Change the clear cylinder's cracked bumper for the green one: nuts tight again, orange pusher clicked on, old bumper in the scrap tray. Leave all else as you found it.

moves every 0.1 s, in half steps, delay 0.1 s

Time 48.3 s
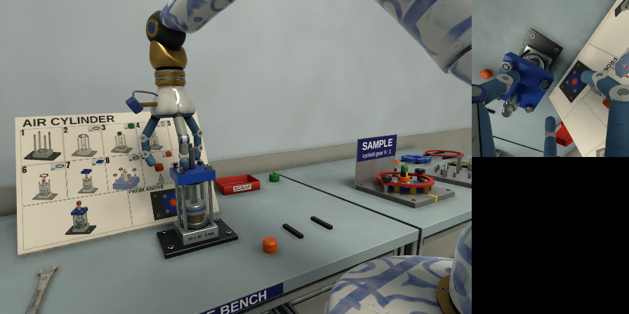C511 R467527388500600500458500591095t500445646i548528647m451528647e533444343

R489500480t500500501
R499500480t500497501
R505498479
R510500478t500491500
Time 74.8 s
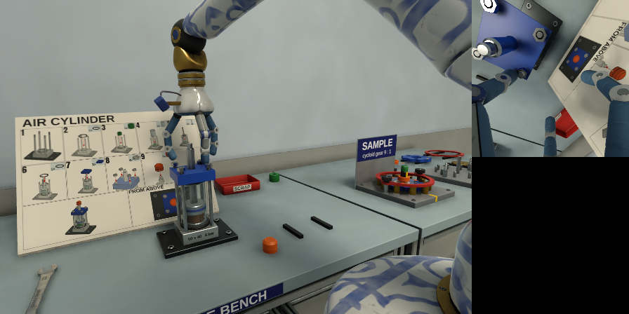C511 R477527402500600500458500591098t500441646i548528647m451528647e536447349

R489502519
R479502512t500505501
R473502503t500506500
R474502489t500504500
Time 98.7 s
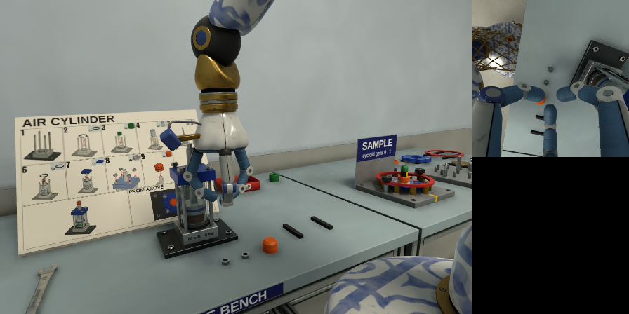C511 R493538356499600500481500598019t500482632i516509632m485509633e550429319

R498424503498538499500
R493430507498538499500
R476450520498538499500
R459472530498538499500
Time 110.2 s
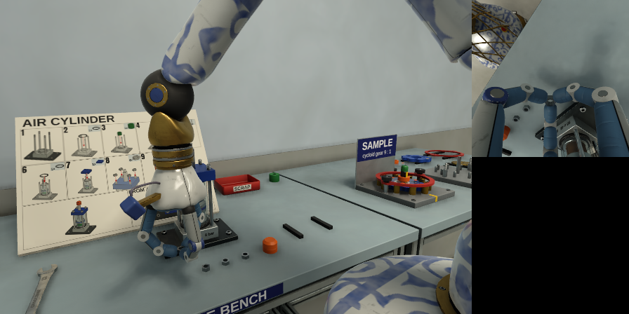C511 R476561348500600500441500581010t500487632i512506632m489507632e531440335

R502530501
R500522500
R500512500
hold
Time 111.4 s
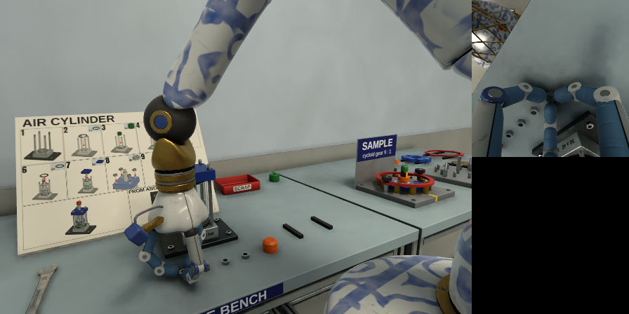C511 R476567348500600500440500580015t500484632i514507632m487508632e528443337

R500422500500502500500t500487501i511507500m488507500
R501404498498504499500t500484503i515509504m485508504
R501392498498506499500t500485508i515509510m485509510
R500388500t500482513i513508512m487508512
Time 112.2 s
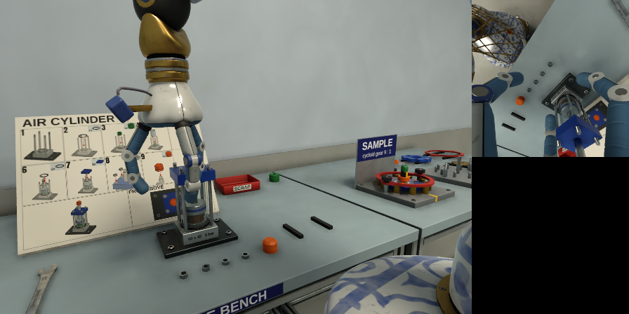C511 R476526348499600500445499584089t500448647i545526646m454527646e545430322

R500388500500504497500t500493500
R500392503500506497500t500497500
R500400510498506499500
R501424533500506500500
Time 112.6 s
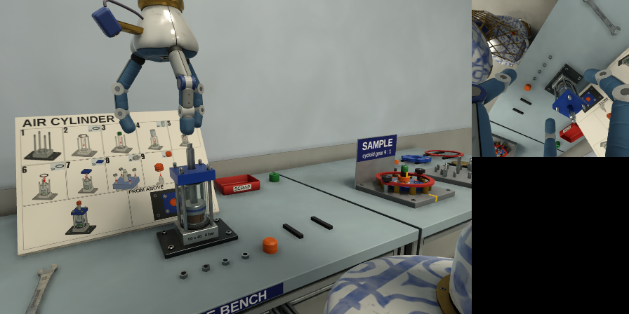C511 R476503348500600501448499585104t500440647i552530646m448530647e550428316

R501452562
R499478589498504499500
R500494605498506499500
R503506607501506498500
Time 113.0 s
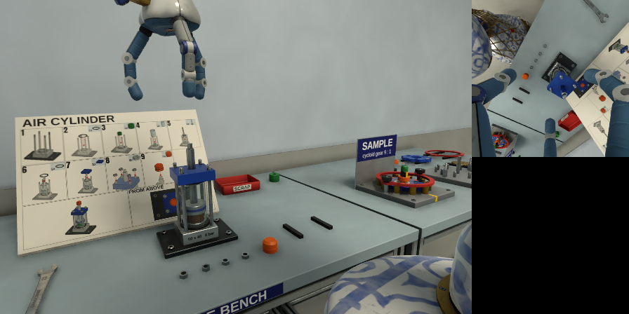C511 R476494362500600500451500587104t500440646i552530646m448530646e548429321

R501516596503506500500e480528559
R501542569502506501500
R500572539
R500594514502504501500
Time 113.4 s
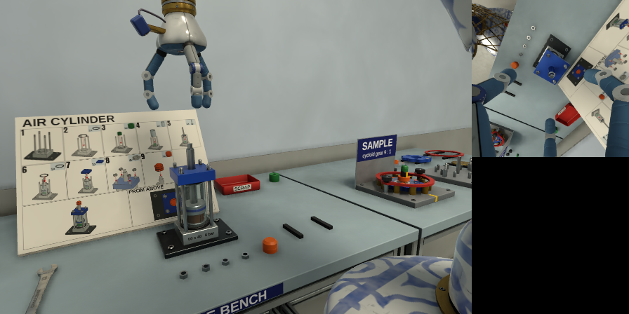C511 R476500380500600500454500589104t500440646i552530646m448530646e544435333

R499604504502506501500
R502598501
R500584500500504500500
R498566499
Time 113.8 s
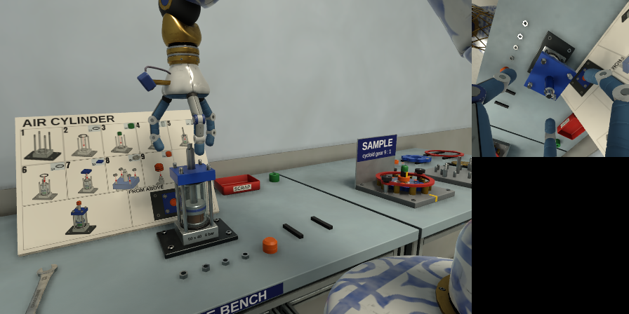C511 R476521381500600500457500590104t500440646i552530646m448530646e542437336

R500552500
R500540500
R501530498
R500518500
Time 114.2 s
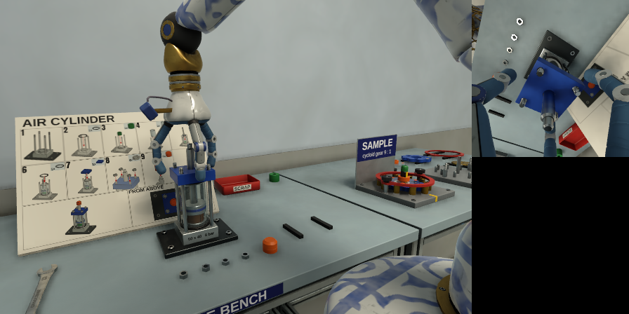C511 R476531381500600500458500591104t500440646i552530646m448530646e540439339

hold
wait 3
Rt500505500i497498500m503499500
Rt500507500i495497500m505498500
hold
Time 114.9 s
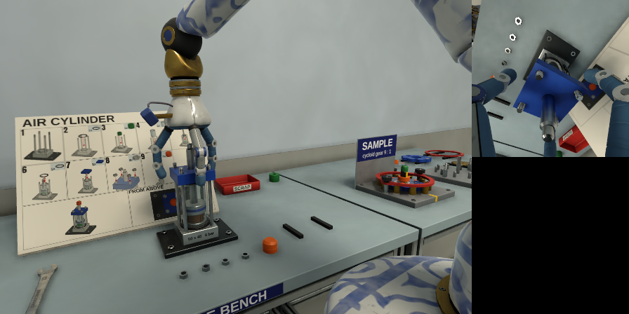C511 R476533381500600500458500591103t500440646i552530646m448530646e539439339

Rt500502500i495497500m505497500
Ri495497500m504497500
Rt500501500i495497500m504497500
Rt500502500i495497500m504497500
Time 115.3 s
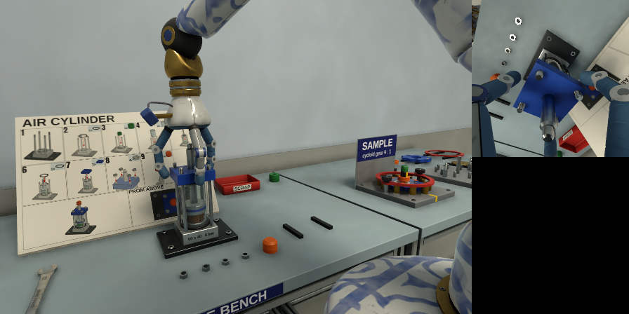C511 R476533381500600500458500591091t500446647i546526646m454527646e539439339

Rt500504500i495497500m504497500
Rt500504500i500500501m501500500
Rt500505500m500501500
Rt500505500i500501500
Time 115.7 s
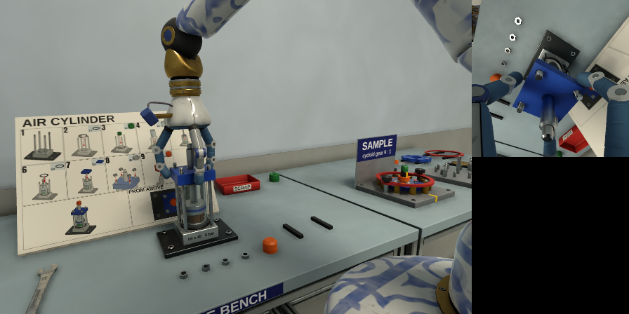C511 R476533381500600500458500591085t500449646i543525647m456525647e539439339

Rt500505500
Rt500505499i500500499
Rt500501500i499499500m502499500
Rt500506499i490494499m510494499
Rt500512498i482490497m519489497
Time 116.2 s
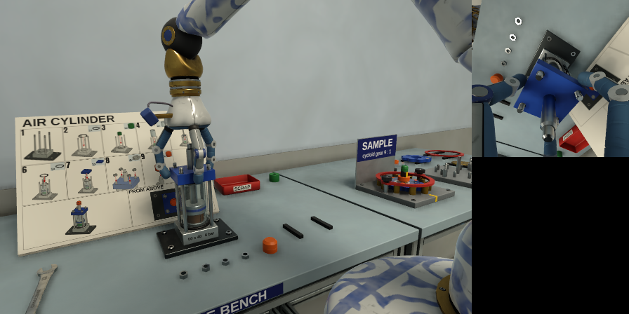C511 R476533381500600500458500591082t500454646i544525647m456526646e539439339

R500496500t500517496i477487495m523487495
R500484500t500517497
R500470500i478489496
R500452500m522490496
R500440500t500515497i478491496
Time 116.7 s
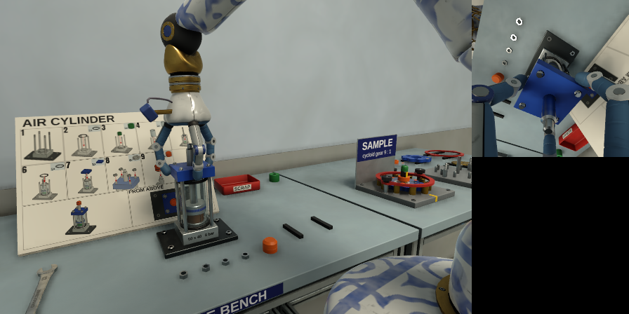C511 R476529381500600500458500591076t500457646i542522646m458523646e540438338

R502434501
R502434501
R500436500
R497442498
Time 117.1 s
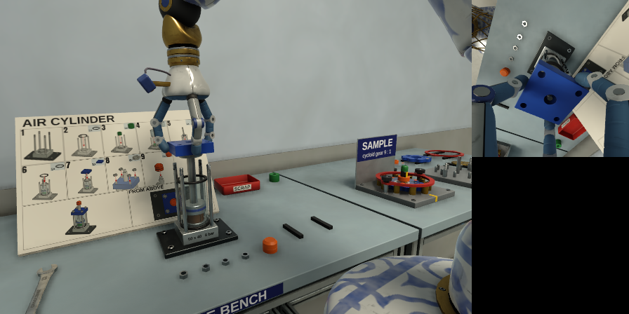C511 R476517381500600500458500591076t500458646i542523647m458523646e542436336

R487460491
R470480484
R445494471i477490495m523490495
R427498458
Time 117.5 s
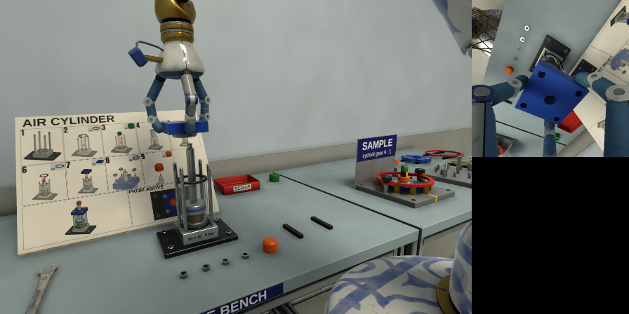C511 R473509379500600500458500591076t500458646i542523647m458523646e541436334

R415500450
R411506450
R411526452
R421548457i477491495m524491495
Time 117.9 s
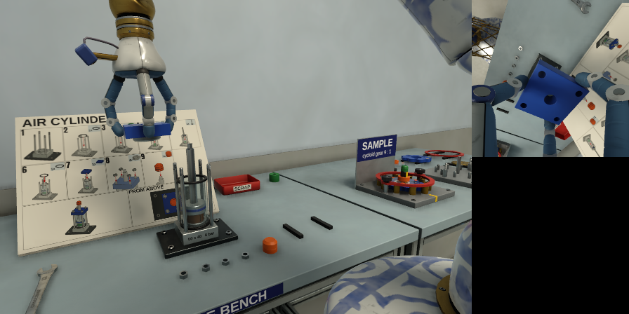C511 R456509370500600500458500591076t500458646i542523647m458523646e530442335

R444574468e459534510
R467592481
R486602492
R497606498
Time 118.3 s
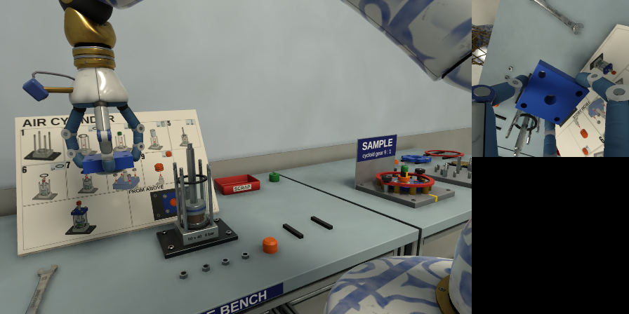C511 R444524363501600500458500591076t500458646i542524647m458524646e520449337

R502608501
R503606502
R502594501502500501500
R502580501
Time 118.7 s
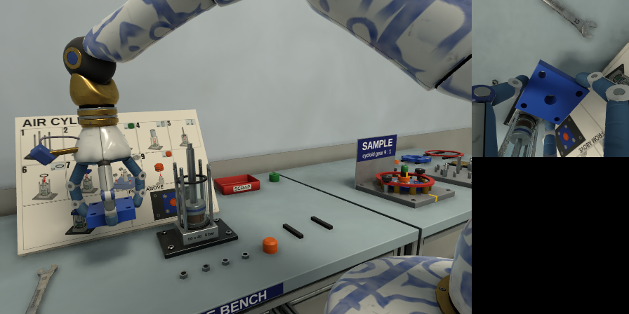C511 R443547363500600500458500591076t500458646i542524647m458524646e515455340

R502558501
R502540501
R503526500t500513497i476492495m524492495
R500520500
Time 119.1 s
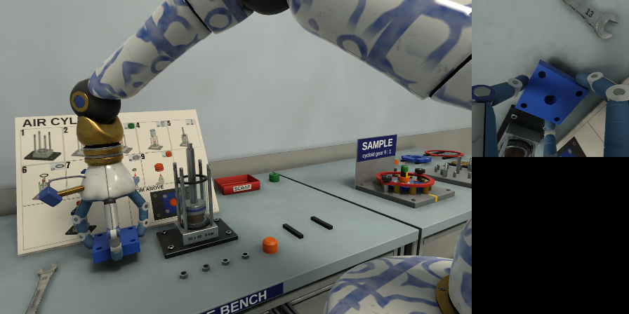C511 R443560363500600500458500591076t500458646i542524647m458524646e512460342

R500510500
hold
hold
R502500501t500506499i488496499m513496499
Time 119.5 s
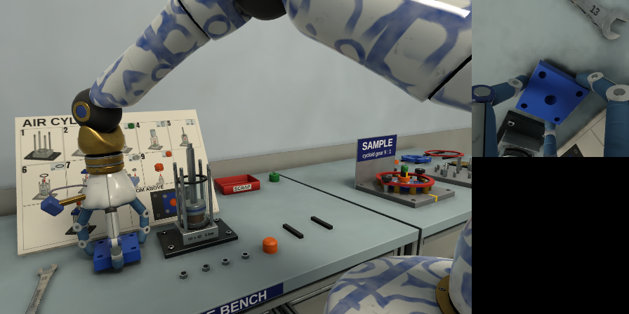C511 R443563363500600500458500591076t500459646i542524647m458524646e511461342

R502498501t500499500i499500500m500500501
Ri501500500m499500500
R500496500t500498501i501501500m499500500
Rt500498500i501501500m499501499
R500494500t500497500i502501500m498502500
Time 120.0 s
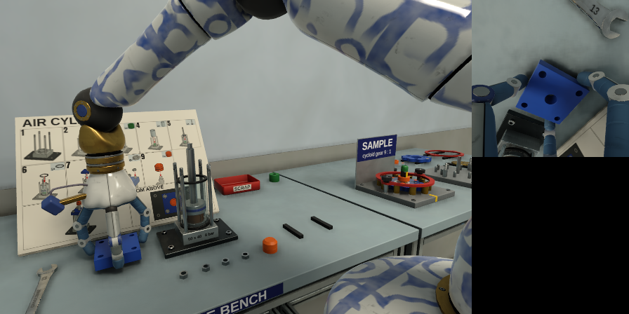C511 R443563363500600500458499591081t500456647i544525647m455525647e511461342

R500482500t500489500i507504500m493505500
R501470498t500486500i509506500m491506500
R501466498t500488500i506504500m494504500
R500468500m498501500
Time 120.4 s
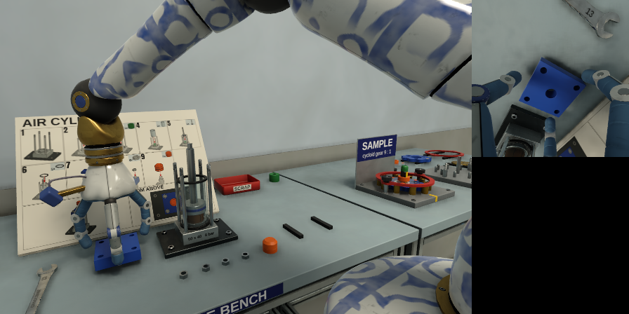C511 R443559363500600501458499591100t500444647i551529647m448530647e512459342

R500480500
hold
hold
hold
R500484500t500508500i496498500m504498500e507498505
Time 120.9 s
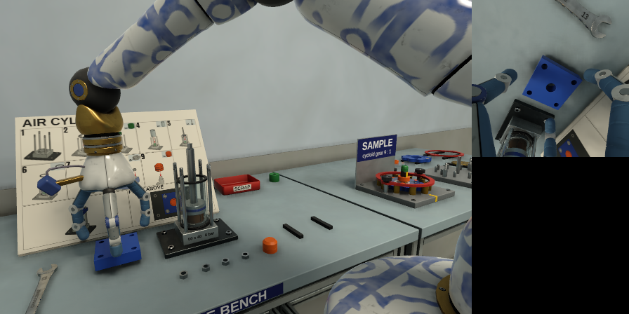C511 R443555363500600500458500591104t500441647i552530647m448530647e513458341

R500466500t500514500i491495500m509495500
R502440501i490494500m510495500
R500418500t500506500i490494500m510494500
R500400500t500502500i490494496m510494496
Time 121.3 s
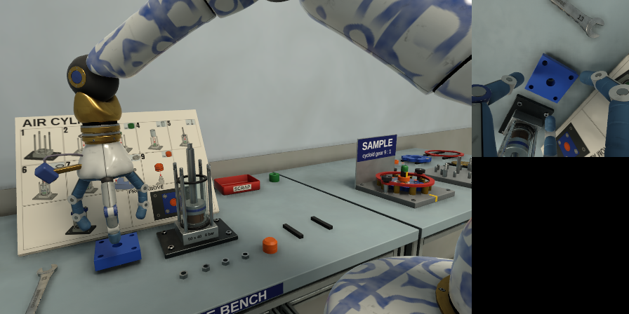C511 R443549363500600501458499591085t500452647i545526647m455526647e515455341

R503392500t500505497i490494492m510494492
R511390505t500510492i490494488m510494488
R524394512498500499500t500511488i490494489m510494489
R546410525t500511489i490495493m510494493
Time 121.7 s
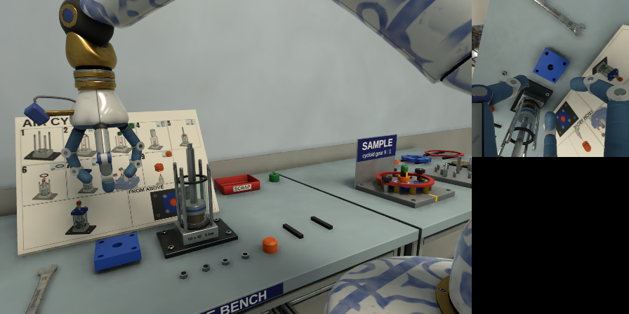C511 R444527363499600501458499591060t500459644i532518639m468518639e520449337

R570432537t500509493i492495497m508495497
R587460546t500506497i497498499m503498499
R595482549t500504499i497498500m503499500
R595496549t500504500
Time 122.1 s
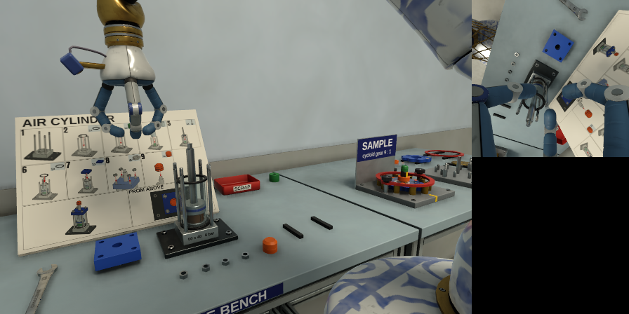C511 R459512371499600500458499591037t500472633i522513632m477513632e534439335

R588506545t500495503i497499499m503499499
R565524536t500501499i493496497m507496497
R538542522t500502499i499499500m501499500
R518550510t500507497i497498499m503498499e507504515
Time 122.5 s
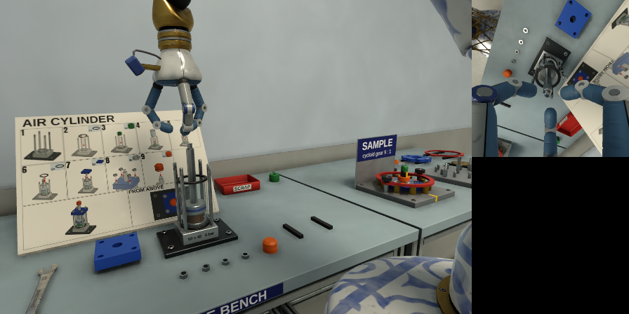C511 R474513379499600500458500591033t500471634i519511632m481511632e541436334

R506548502t500503500i503502502m497502502
R500540500i503502501
R500530500
R500516500
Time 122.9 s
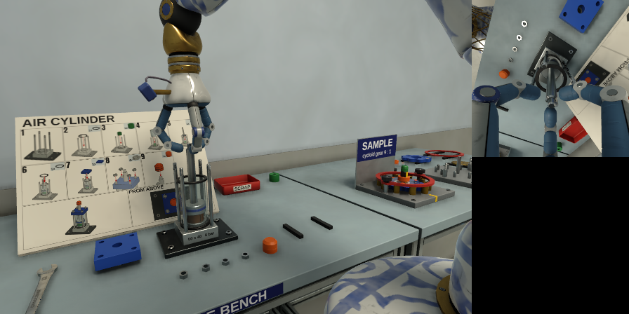C511 R477523380500600500458500591029t500477632i519511632m481511632e542437337

R500506500
hold
hold
Rt500503500i498499500m503498500
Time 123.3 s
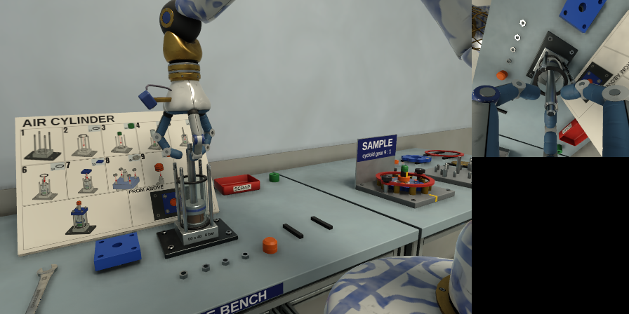C511 R477526380500600500458500591031t500476633i521512633m480512633e541438338

Rt500505500i496498500m505497500
Rt500505500
Rt500504500i496498500m505497500
Rt500503500i496497500m505497500
Rt500503500i496497500m505497500
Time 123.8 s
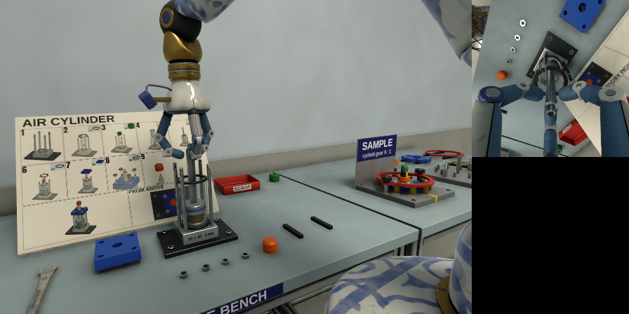C511 R477526380500600500458500591021t500482633i517510633m484509633e541438338

Rt500504500i496497500m505497500
Rt500504500i495498500m505497499
Rt500502500i499500500m500500499
Rt500502497i495497496m506497495
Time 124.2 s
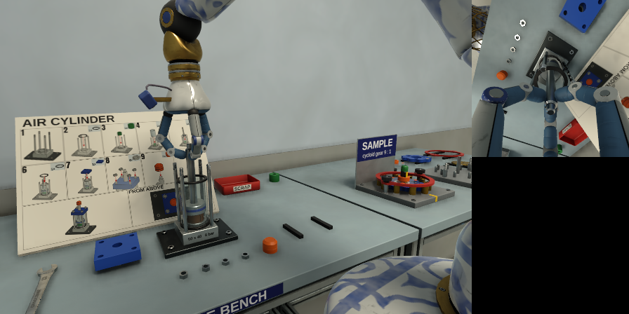C511 R477526380500600500458500591012t500485633i513507633m489507634e541438338

Rt500506495i490494492m511494491
Rt500509493i486492489m514491488
R500496500t500505497i491495494m509495494
R501482498
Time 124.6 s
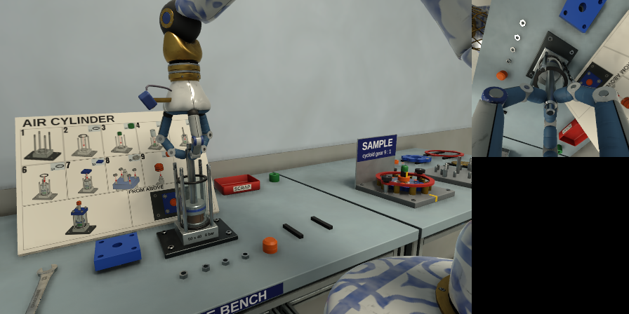C511 R477526380500600500458500591010t500486632i512506632m490506632e541438338

R501466498
R503448500
R502434501t500506496i491495493m510495493
R500426500t500507495i489495492m511494492
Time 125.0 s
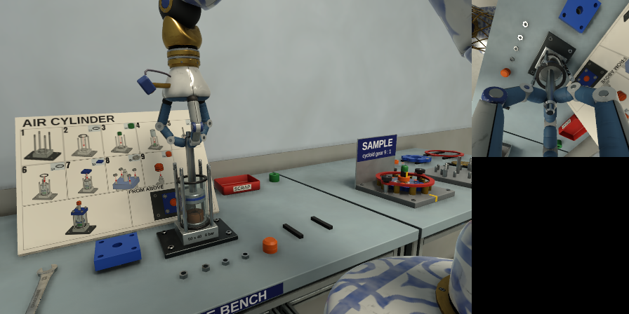C511 R477518380500600500458500591011t500486632i512507632m490506632e542437336

R498428499t500508495i488494491m512493491
R494438491
R486450478i488493491
R470470452
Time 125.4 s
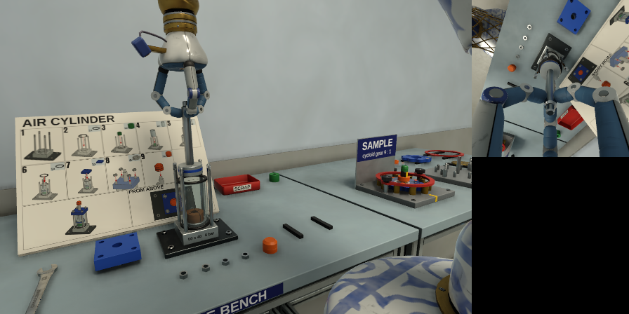C511 R476504379500600500458500591010t500486632i512507632m490506632e543435333

R456490430
R446500413
R442500405t500510492
R443508404
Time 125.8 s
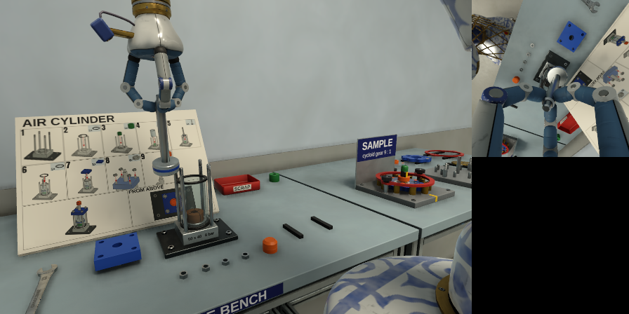C511 R466502364500600501458500591010t500485633i513506632m490505632e540434329

R444522409
R450548421
R458570434
R472592456
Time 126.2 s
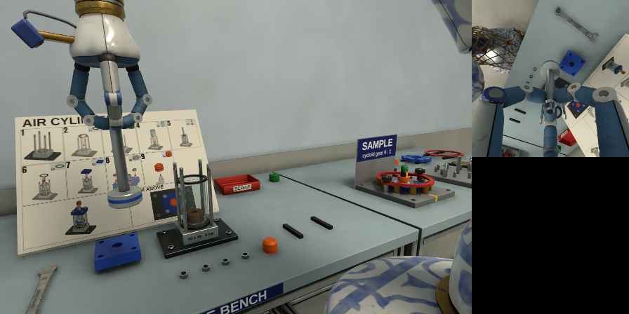C511 R455509346500600500458500591010t500486632i512507632m490506632e534436326

R486602475
R496600492e479518519
R500588500e482518522
R502566501
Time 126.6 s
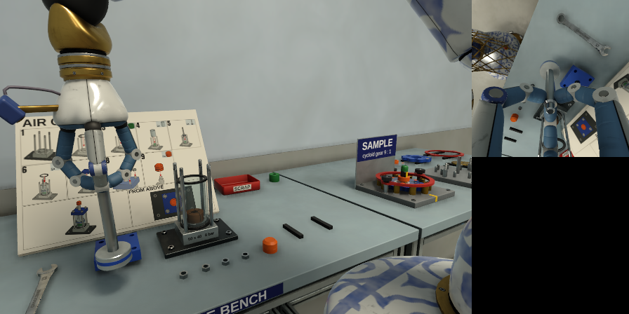C511 R452530341501600500458500591010t500486632i512507632m490506632e528439328

R502544501
R502528501
R502522501
R500512500
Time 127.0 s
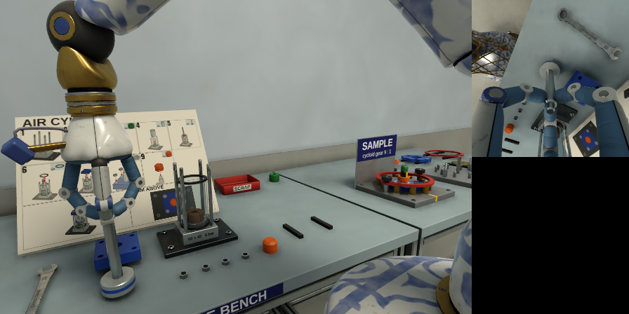C511 R452540341500600500458500591010t500486632i512507632m490506632e525442330

hold
hold
R500502500t500508495i489492491m511493492
Rt500501503i495496500m504497501
Rt500480514i516508515m482510515
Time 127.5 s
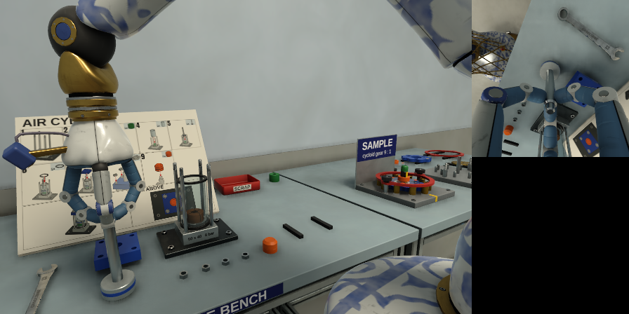C511 R452541341500600500458500591010t500486632i512507632m490506632e525442330

Rt500458519i536521519m464521519
Rt500445512i552531512m447531511
Rt500453501m456526502
Rt500472496i524514497m471517496
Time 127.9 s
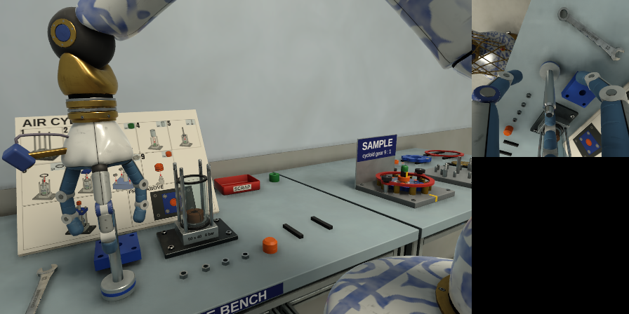C511 R452541341500600500458500591104t500438651i552530651m450529651e524442330

Rt500487496i513508496m486508496
hold
R502498501t500504500i501501499m500500499
R500484500t500512500i494496499m507496499
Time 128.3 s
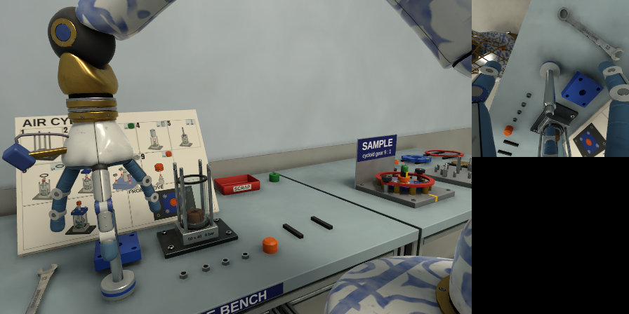C511 R452541341500600500458500591142t500419646i570540647m429541647e524442330

R500468500t500515500i490494500m510494500
R500454500i491495499m509495499
R502446501t500506500i491495500m510495500
R504438505t500504500i491494500m510494500
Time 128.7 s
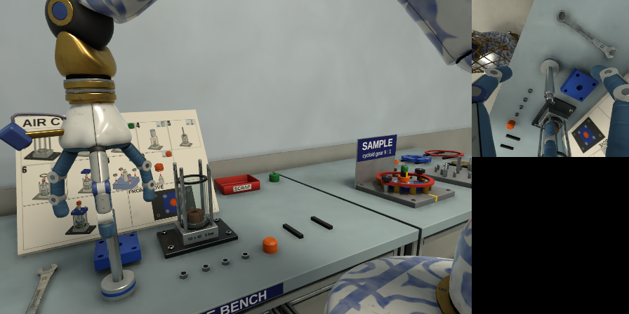C511 R452534341500600500458500591119t500434647i559534647m440534647e526441329

R511436515t500503500i490494500m510494500
R529448539t500505500i490494500m510494500
R546466564t500507500i490495500m510494500
R556484583t500508500i496498500m504498500
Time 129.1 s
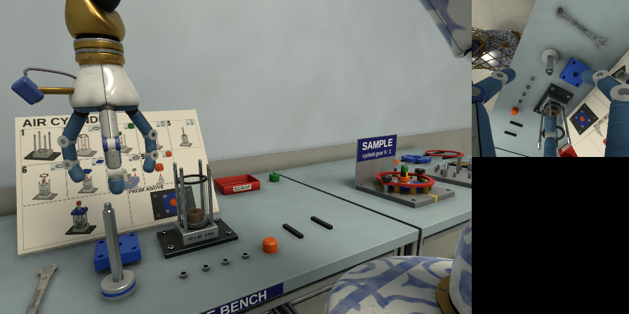C511 R456522347499600500458500591097t500439647i548527647m452527647e531437328

R562496590t500508500i496498500m504498500
R564500594t500508500i497498500
R562500592t500498500i496498500m504498500
R555502582t500505499i488493498m512493498
